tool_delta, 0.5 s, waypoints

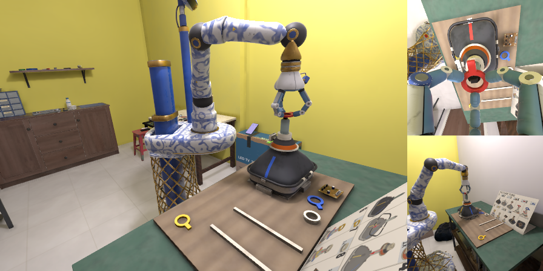R 278 169 651, 0 100 1, 3 1 -100, 39, tips 0 -29 132, 24 13 132, -23 13 132. Base. Camera 435, -2 32 95, 100 6 0

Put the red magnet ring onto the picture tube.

R499500538500500500485t500507497i489494494m511494495 B500500500
